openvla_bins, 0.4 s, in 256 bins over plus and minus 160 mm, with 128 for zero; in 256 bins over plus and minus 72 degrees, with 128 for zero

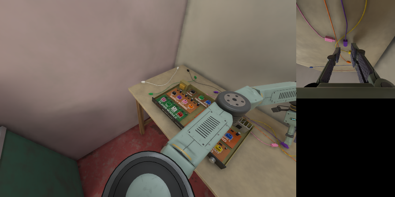R 663 190 497, 14 94 32, 94 -22 25, 30. Base. Camera 546, 0 -67 -75

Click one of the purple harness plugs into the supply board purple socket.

126 135 135 129 130 126 64 128 128 128
